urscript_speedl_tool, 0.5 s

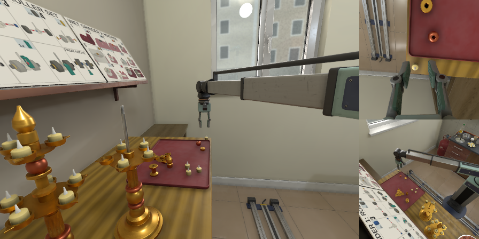R 135 285 942, -1 100 -5, -100 0 5, 34. Camera 403, -1 25 97, 100 6 0

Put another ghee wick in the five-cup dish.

speedl(in_tool([-0.075, -0.025, 0.081, 0.01, -0.04, -0.04]), a=5)
rq_move(163)
